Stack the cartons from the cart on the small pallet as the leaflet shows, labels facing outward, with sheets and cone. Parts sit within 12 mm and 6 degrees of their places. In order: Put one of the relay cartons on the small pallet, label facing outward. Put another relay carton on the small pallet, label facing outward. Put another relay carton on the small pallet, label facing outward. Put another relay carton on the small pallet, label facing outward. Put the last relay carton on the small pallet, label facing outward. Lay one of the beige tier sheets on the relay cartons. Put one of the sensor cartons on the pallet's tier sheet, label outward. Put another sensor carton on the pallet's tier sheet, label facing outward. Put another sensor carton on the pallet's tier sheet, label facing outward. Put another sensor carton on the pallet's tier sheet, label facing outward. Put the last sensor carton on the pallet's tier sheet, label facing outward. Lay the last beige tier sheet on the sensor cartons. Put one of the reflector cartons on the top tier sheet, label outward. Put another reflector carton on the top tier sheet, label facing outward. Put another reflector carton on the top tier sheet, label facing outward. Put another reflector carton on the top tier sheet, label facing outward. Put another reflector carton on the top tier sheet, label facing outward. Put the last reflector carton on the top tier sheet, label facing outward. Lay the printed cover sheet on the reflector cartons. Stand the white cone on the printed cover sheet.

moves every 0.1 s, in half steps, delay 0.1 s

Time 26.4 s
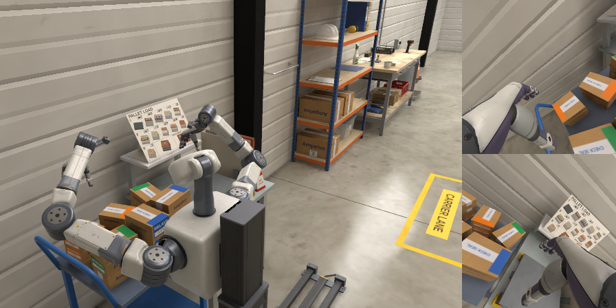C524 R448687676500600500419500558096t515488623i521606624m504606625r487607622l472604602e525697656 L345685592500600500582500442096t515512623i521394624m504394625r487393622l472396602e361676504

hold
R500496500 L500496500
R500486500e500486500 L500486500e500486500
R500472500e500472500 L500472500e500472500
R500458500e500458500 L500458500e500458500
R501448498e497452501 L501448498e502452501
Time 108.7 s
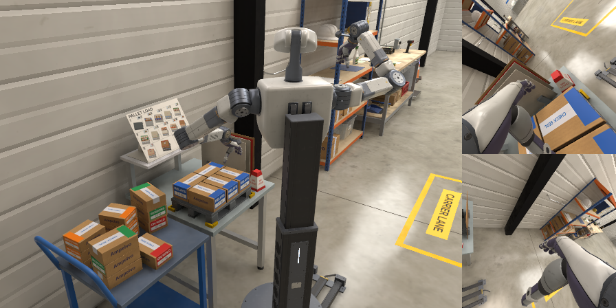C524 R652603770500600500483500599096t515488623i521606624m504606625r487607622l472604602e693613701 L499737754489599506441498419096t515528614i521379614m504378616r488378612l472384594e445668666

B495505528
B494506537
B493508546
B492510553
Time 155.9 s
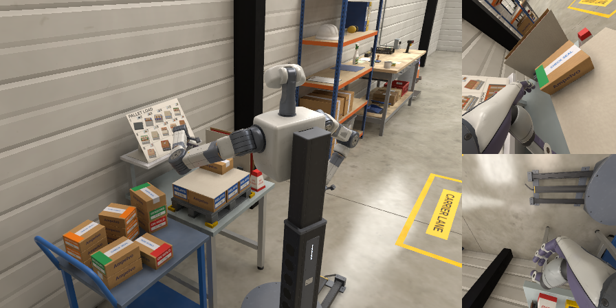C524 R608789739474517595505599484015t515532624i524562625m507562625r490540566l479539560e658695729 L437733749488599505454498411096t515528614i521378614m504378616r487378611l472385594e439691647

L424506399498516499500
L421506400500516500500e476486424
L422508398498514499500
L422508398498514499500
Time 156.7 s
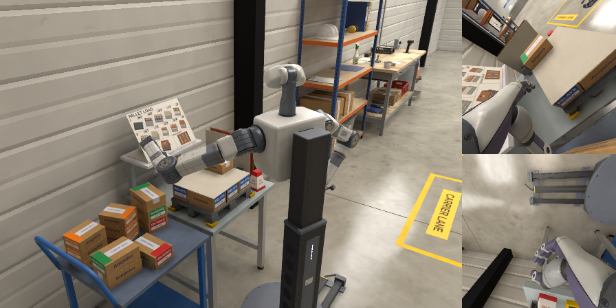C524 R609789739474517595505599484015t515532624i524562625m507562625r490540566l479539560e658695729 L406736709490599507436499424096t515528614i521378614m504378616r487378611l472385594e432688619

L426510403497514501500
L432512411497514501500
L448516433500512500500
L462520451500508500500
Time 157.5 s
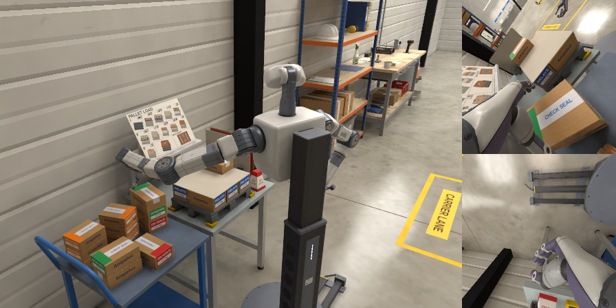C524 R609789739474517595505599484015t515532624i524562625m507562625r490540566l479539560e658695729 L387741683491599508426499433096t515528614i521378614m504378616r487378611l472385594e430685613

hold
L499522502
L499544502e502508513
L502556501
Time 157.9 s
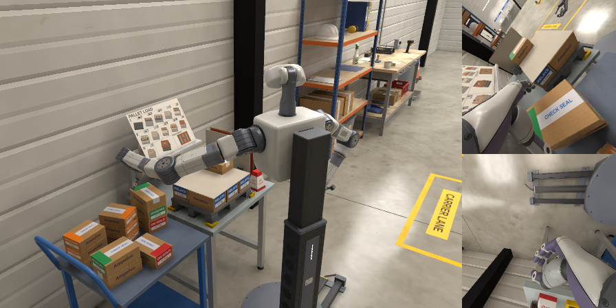C524 R609789739474517595505599484015t515532624i524562625m507562625r490540566l479539560e658695729 L387741684491599508426498433096t515528614i521378614m504378616r487378611l472385594e431685613

L500550500
L500548500
L500542500
L500526500
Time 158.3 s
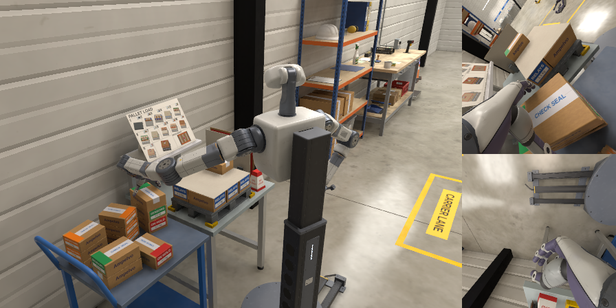C524 R609789739474517595505599484015t515532624i524562625m507562625r490540566l479539560e658695729 L387752684491599508426499433096t515528614i521378614m504378616r487378611l472385594e432688617

L500510500499502502500
hold
Lt500496502i500505504m500505504r500505504l500505504
Lt500495503
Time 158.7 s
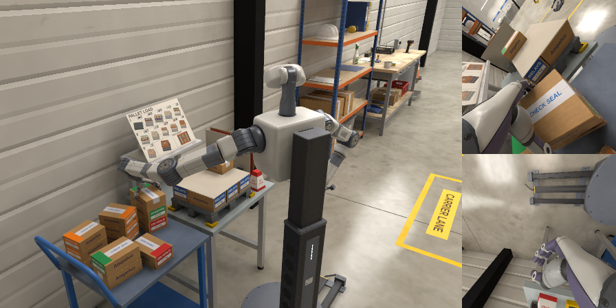C524 R609789739474517595505599484015t515532624i524562625m507562625r490540566l479539560e658695729 L387755684490599508425498434096t515528614i521378614m504378616r487378611l472385594e432689618

L500500500i500506504m500505504r500505504l500505504
Lt500497502i500507504m500506503r500506504l500509506
Lt500498501i500502501m500506503r500506503
Lt500500501m500506503r500506503
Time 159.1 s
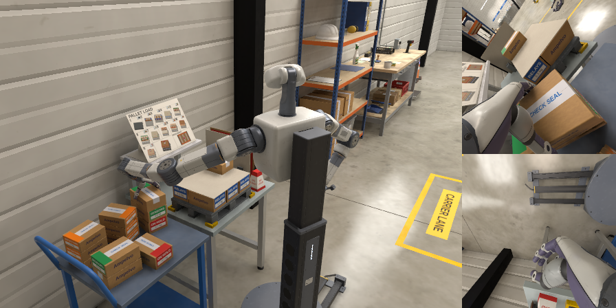C524 R609789739474517595505599484015t515532624i524562625m507562625r490540566l479539560e658695729 L387755684490599508425498434096t515523617i521384618m504384620r487384616l473393601e432689618

Lt500503498m500505503r500505503l500504502
Lm500504503r500504503l500504502
Lt500496501i500503501m500501500l499496498
Lt500480507i500510504m500504500
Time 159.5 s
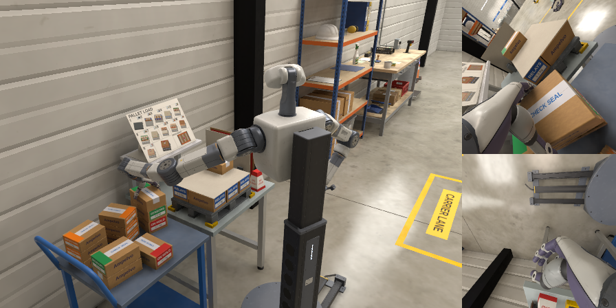C524 R609789739474517595505599484015t515532624i524562625m507562625r490540566l479539560e658695729 L387755684490599508425498434096t515525616i521385619m504390624r487390620l472399604e432689618

Lt501468508i499516505m500508500r500505501
Lt501466507i499517505m500511501r500507502
Li499519506m500515502r500510503l500501500
Lt501471504i500520506l500502501
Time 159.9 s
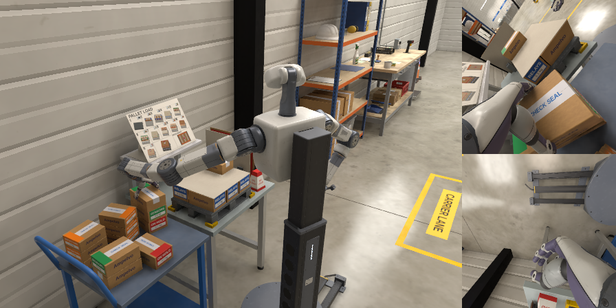C524 R609789739474517595505599484015t515532624i524562625m507562625r490540566l479539560e658695729 L387755683490599508425498434096t514515621i521388620m504390623r487390620l471395602e432689618

Li500519506
Lr501510502
hold
hold
L502486501501498498500
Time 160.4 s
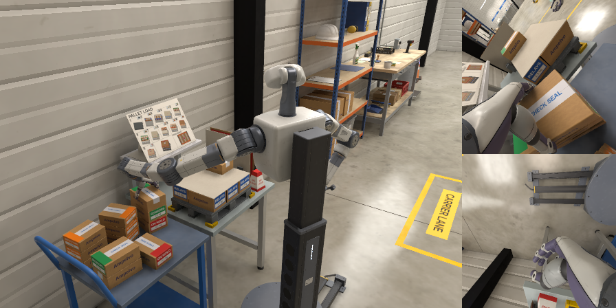C524 R609789739474517595505599484015t515532624i524562625m507562625r490540566l479539560e658695729 L387755683490599507425497434096t515514621i521388620m504390623r487391621l472397603e432689618

L504470505t499472503i500520506m500516502
L512456512
L522452518503498499500t494473502
L541450530502496501500
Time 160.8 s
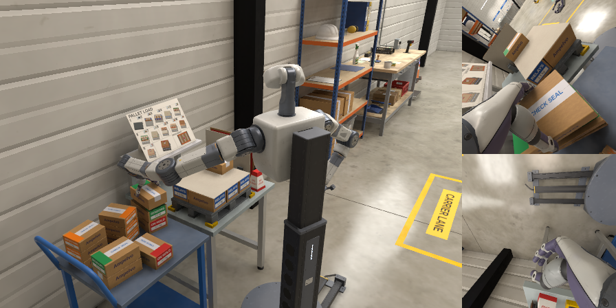C524 R608789739474517595505599484015t515532624i524562625m507562625r490540566l479539560e658695729 L388750685491599507426498433096t519514622i521387620m504389623r487390620l472397603e432688616

L556452546500494500500t493474502i500521506m501517502
L574450562501492498500
L585450571501490498500t491475502e498496492
L595452579501490498500e499496502
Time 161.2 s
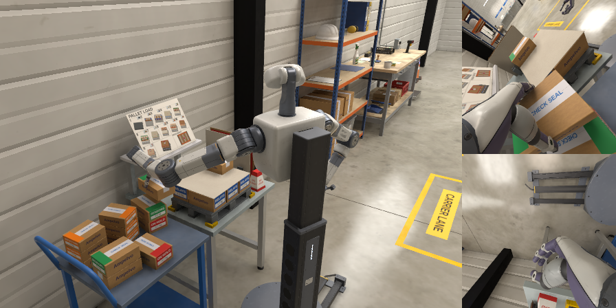C524 R608789739474517595505599484015t515532624i524562625m507562625r490540566l479539560e658695729 L399741694490599507429498430096t518513622i521387620m504389623r487390620l472397603e431687612

L598454581502492501500e498500518
L600464582500492500500t492476502i500521506m502518502e501506529
L600470585501490498500e503510542
L599476587501490498500e506514551
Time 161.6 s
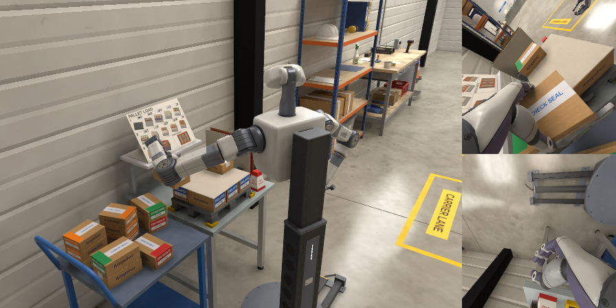C524 R608789739474517595505599484015t515532624i524562625m507562625r490540566l479539560e658695729 L418734710489599506433497426096t515514622i522387620m504389624r487389620l472397603e431687614

L601478588503492499500e510514560
L600478585502492501500t494477502r501513503e511514566
L599478584500492500500e515512570
L590480579501492498500e517510572
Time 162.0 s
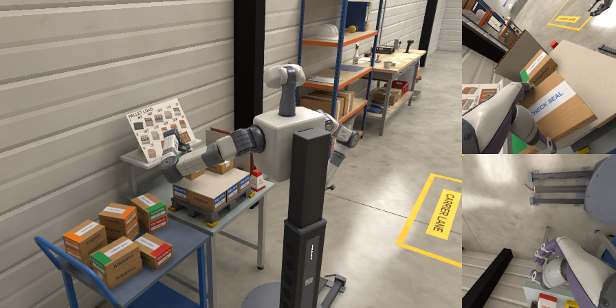C524 R608789739474517595505599484015t515532624i524562625m507562625r490540566l479539560e658695729 L438730727489599506438498421096t514514622i522387620m505389624r488389620l472397603e433690626

L581482571501492498500
L562486552502494501500
L547486538502496501500
L526492518t496477502i498521506m501519503
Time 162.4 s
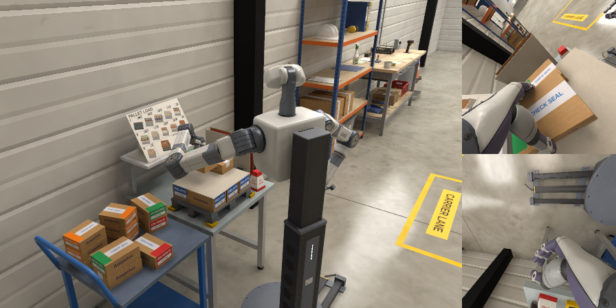C524 R609789739474517595505599484015t515532624i524562625m507562625r490540566l479539560e658695729 L452728740489599505442498419096t514514622i522387620m505389624r488389620l472397603e437692639

L510494506
hold
hold
L500516500r501514504
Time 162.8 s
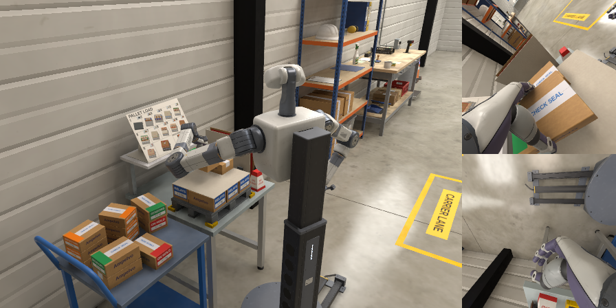C524 R608789739474517595505599484015t515532624i524562625m507562625r490540566l479539560e658695729 L455728742489599505442498418096t515514622i521388620m504389624r488390620l472397603e438692642

L500538500
L501558498499500497500
L498560499t496477502r501515504
L498556499
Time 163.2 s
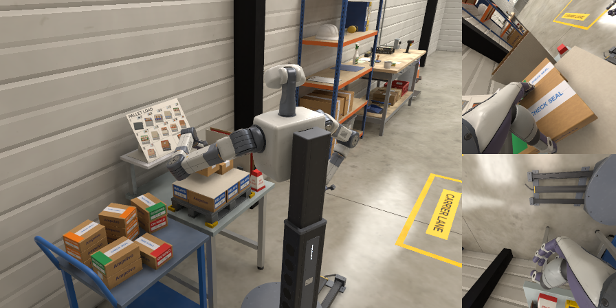C524 R608789739474517595505599484015t515532624i524562625m507562625r490540566l479539560e658695729 L455736742490599505442498418096t515514622i521388620m504389624r488390621l472397603e439695641

L499548497500502500500r501516504
L501536498
L501530498t495483503i499515505m501514502r501509503
L502516501500500500500t498494501i500505502m500505501r500504501
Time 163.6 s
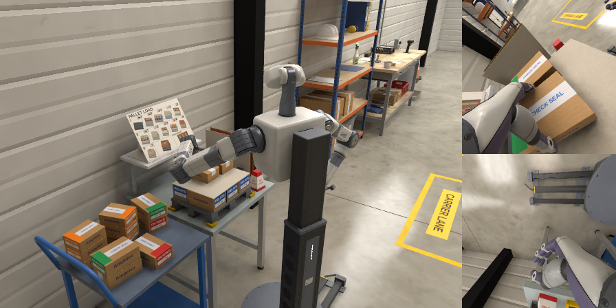C524 R608789739474517595505599484015t515532624i524562625m507562625r490540566l479539560e658695729 L454746742491599505442498419096t517514622i521388620m504390625r487390621l472397603e441699640

Lt500501499i500499499m500499499r500499499l500499499
Lt501502498i501497498m500497498r500497498l500497498
Lt501504497i501496497m500495497r500496497l500494496
hold
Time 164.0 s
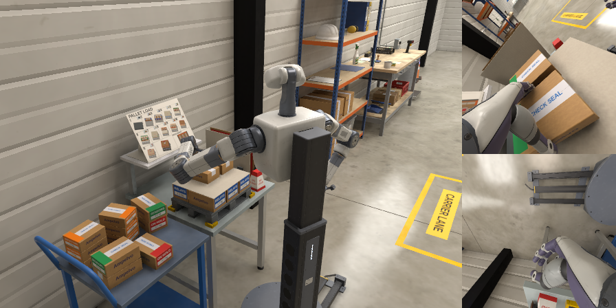C524 R609789739474517595505599484015t515532624i524562625m507562625r490540566l479539560e658695729 L454747742491599505442498419096t516517620i521385618m504387623r487387619l472395601e442700641

hold
Lt499502499i500502501m500498497r500496498l500497498
Li500503502m500499498r500498498l500497498
L498498499505500496500m500500498l500497498
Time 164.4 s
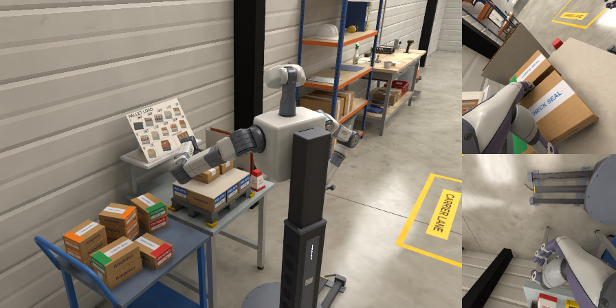C524 R609789739474517595505599484015t515532624i524562625m507562625r490540566l479539560e658695729 L454747742491599505442498419096t516520618i521383617m504383620r487383617l472389598e442700641

L498494496512500491500t499501500i500501501m500501500
L499490494518500485500
L496486495521502485500
L498488496520502486500
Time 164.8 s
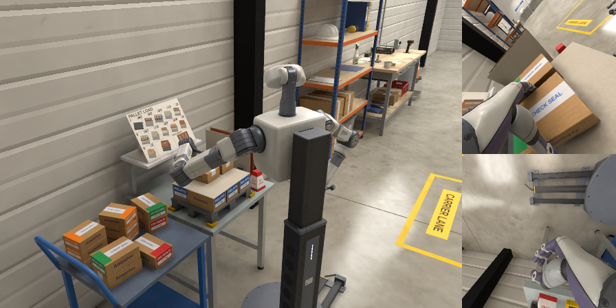C524 R609789739474517595505599484015t515532624i524562625m507562625r490540566l479539560e658695729 L455746742497599513442509419096t515522618i521385618m504384620r487383616l472387596e442701637

L501492503516502489500
L509496512509500494500
L514498520
L519500523
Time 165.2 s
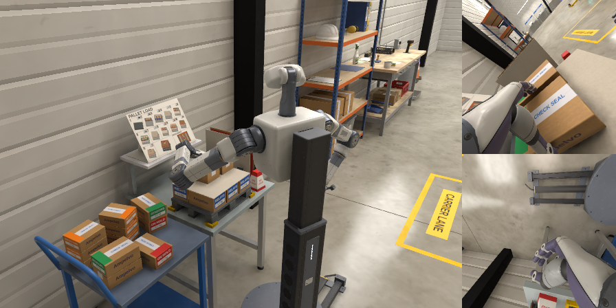C524 R609789739474517595505599484015t515532624i524562625m507562625r490540566l479539560e658695729 L455744743504597522442520421096t515522618i521385618m504384620r487383616l472387596e442704634

L520500524
L513500517
hold
Lt500498500
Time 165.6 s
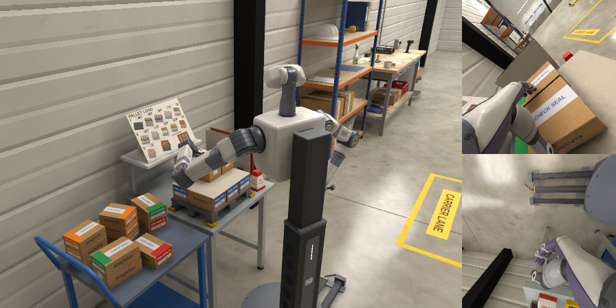C524 R609789739474517595505599484015t515532624i524562625m507562625r490540566l479539560e658695729 L458744747503597522442520421096t515523617i521385618m504384620r487383616l472387596e444704637

hold
Lt500497501
L502486501t499504497i500494496m500494496r500494496l500495495
L498464496t500506496e485482493
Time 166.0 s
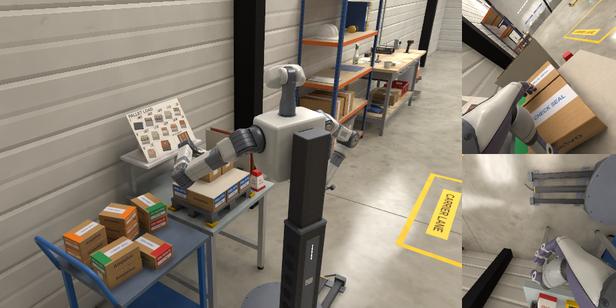C524 R608789739474517595505599484015t515532624i524562625m507562625r490540566l479539560e658695729 L458744747504597522442520421096t516522617i521385618m504384620r487383616l472387596e444704637

L493452489500498500500t498506495
L486458477500494500500t499503498
L474474458500488500500t500501499
L458488434500480500500t501499501l499497497
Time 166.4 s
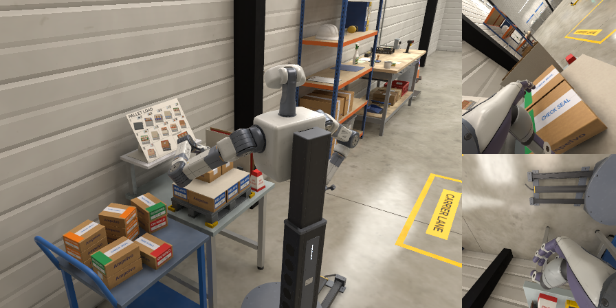C524 R609789739474517595505599484015t515532624i524562625m507562625r490540566l479539560e658695729 L456736744503597523444520420096t514528613i521379614m504378616r487377612l472385594e441701635

L445502410497472501500
L434508394497466501500
L429512383497462501500l499497497
L427514382494462501500
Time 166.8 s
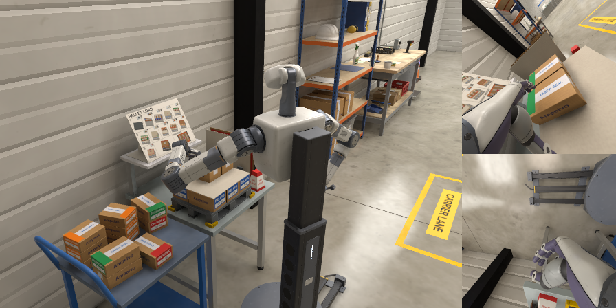C524 R609789739474517595505599484015t515532624i524562625m507562625r490540566l479539560e658695729 L444736726498598522461519410096t515528614i521379614m504378616r487377612l472385594e436698616

L427518385494462501500
L427522385494462501500
L429526386494464501500
L427526385493464500500
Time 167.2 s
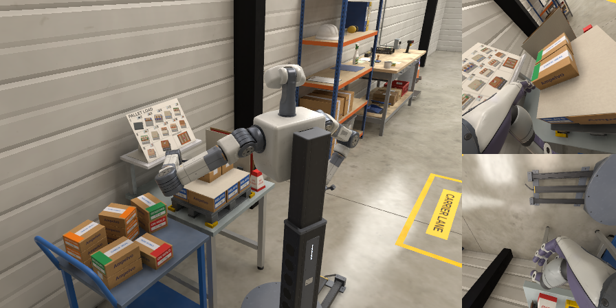C524 R609789739474517595505599484015t515532624i524562625m507562625r490540566l479539560e658695729 L430740703492598517486516402096t515528614i521379614m504378616r487377612l472384593e435688593

L427528385493464500500
L427528385493464500500
L427526385493466500500
L429524383493466500500
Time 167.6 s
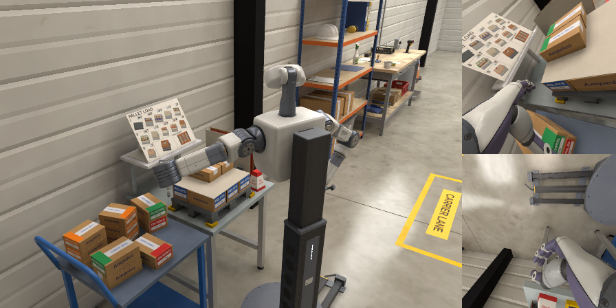C524 R609789739474517595505599484015t515532624i524562625m507562625r490540566l479539560e658695729 L415745680488599511511512401096t515528614i521379614m504378616r487377612l472384593e436670578

L430522382493466500500
L434518382494468499500
L436514379494468499500
L440510376494470499500
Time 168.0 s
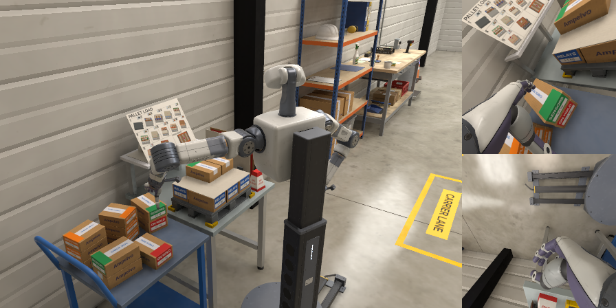C524 R609789739474517595505599484015t515532624i524562625m507562625r490540566l479539560e658695729 L402749656487599504532508406096t515528614i521379614m504378616r487377612l472384593e436651574

L442508373495470497500
L446506370495470497500
L447506369495470497500
L446506370494472499500
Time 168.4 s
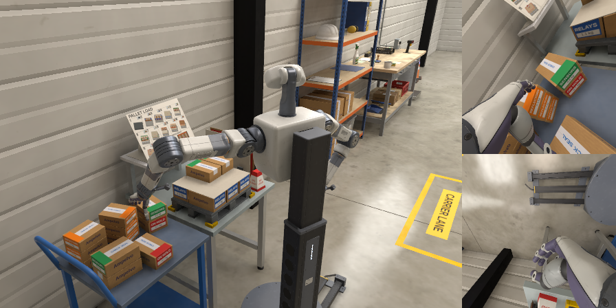C524 R609789739474517595505599484015t515532624i524562625m507562625r490540566l479539560e658695729 L390751631488599498551504414096t515528614i521379614m504378616r487377612l472384593e440643569

L446510370494472499500
L445512372495472497500
L443514376497472498500
L442518380497474498500
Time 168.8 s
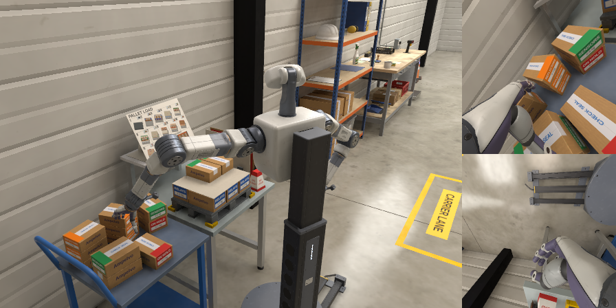C524 R609789739474517595505599484015t515532624i524562625m507562625r490540566l479539560e658695729 L379752605491599493566501425096t515528614i521379614m504378616r487377612l472384593e443641565

L450524401497478498500
L461526422497482498500
L475522452497488498500
L488512478
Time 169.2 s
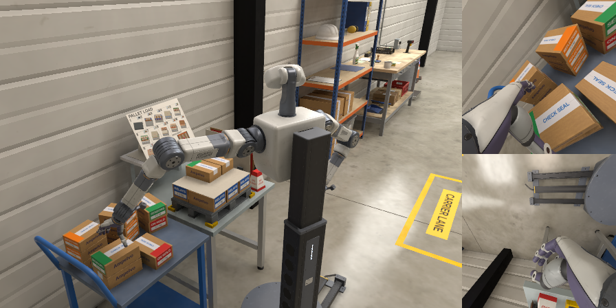C524 R609789739474517595505599484015t515532624i524562625m507562625r490540566l479539560e658695729 L370757586494599490576499435096t515528614i521379614m504378616r487377612l472384593e441644568

L498502496499498502500
hold
hold
hold
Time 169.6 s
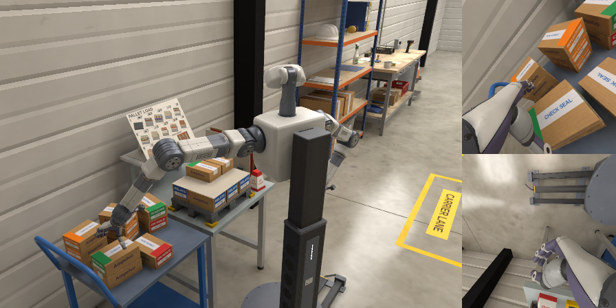C524 R609789739474517595505599484015t515532624i524562625m507562625r490540566l479539560e658695729 L370758585493599490577499437096t515528614i521379614m504378616r487377612l472384593e440646568

L497524501
L496544502
L498556503
L497552501
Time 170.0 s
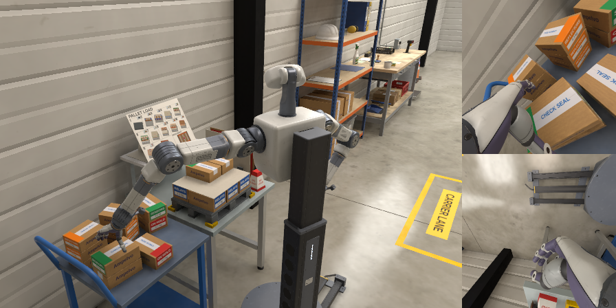C524 R609789739474517595505599484015t515532624i524562625m507562625r490540566l479539560e658695729 L369763585493599490577498437096t515528614i521379614m504378616r487377612l472384593e440649569

L500548500
L500542500
L500526500
hold
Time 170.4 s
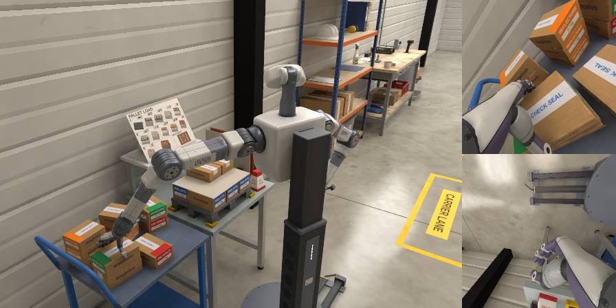C524 R609789739474517595505599484015t515532624i524562625m507562625r490540566l479539560e658695729 L369772585494599490577498437096t515528614i521379614m504378616r487377612l472384593e438658571

hold
Lt500497502i500505503m500506503r500506504l500505504
L500500500t500495503
Li500504503m500505504r500506504l500505504
